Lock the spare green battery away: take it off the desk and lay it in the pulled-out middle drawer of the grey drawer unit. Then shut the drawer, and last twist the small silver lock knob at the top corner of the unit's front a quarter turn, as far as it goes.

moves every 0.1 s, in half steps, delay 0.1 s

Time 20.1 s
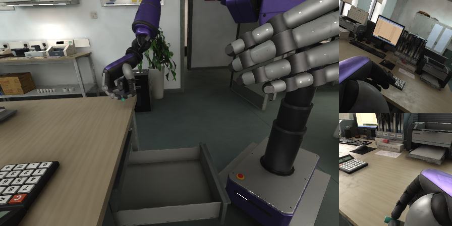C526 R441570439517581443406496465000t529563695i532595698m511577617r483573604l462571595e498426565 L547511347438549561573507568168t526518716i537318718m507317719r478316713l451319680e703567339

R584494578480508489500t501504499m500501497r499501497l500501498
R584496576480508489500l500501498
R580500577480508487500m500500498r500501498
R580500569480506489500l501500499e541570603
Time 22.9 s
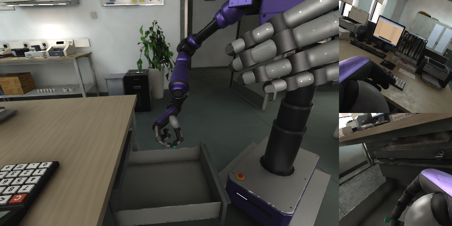C526 R499641432531565431409497458000t530563696i531595698m511578613r483574601l462572592e533532601 L547511347438549561573507569168t526518716i537318718m507317719r478316713l451319680e703567339

R504576449520484513500
R508582446520482513500
R508586446523482514500
R510586447523482516500
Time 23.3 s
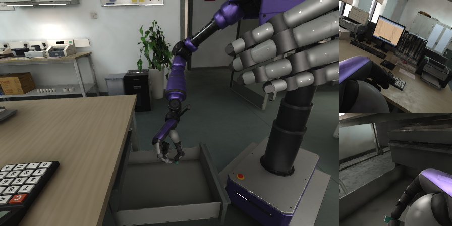C526 R500660421535575444416497445000t530563696i531595698m511578613r483574601l462572592e523535582 L547511347438549561572507569168t526518716i537318718m507317719r478316713l451319680e703567339

R510582454521482517500
R511574464517484516500e467500374
R508558477513490511500e481506404
R505540488e496512433
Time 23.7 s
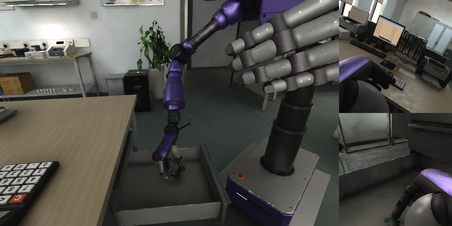C526 R502678413535584457425497434000t530563696i531595698m511578613r483574601l462572592e517538560 L547511347438549561573507568168t526518716i537318718m507317719r478316713l451319680e703567339

R503526497505500505500e502512456
R500512500e504512470
R502504501t501504498e501508475
Rt500503499i500498500m500500501r500500501l501500501e502506477
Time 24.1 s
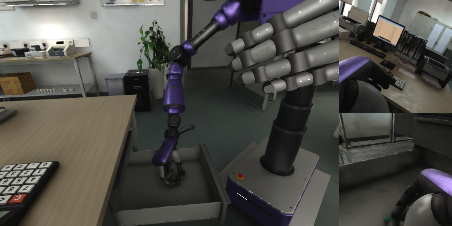C526 R502683412533585460426498433000t530563696i531595698m511578613r483574601l462572592e517540554 L547511347438549561573507568168t526518716i537318718m507317719r478316713l451319680e703567339

Rm500499503r500499502l501499502
Rt501503499m500499504r500499503l501499503
Rt500502499i500498499m500500502r500500501l500499501
Rt500501500i500499500m500501498r500501499l500501499
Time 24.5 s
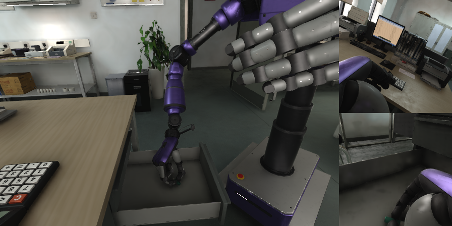C526 R502683412533586460425497433000t530563696i531595699m512577616r483573603l462571594e516539553 L547511347438549561573507568168t526518716i537318718m507317719r478316713l451319680e703567339

Rt500499500i500501500r500501498l500501498
Rt500497500i500503500
Rt500496500i500504500
Rt500494500i499507500m500500501r500499501l501500501
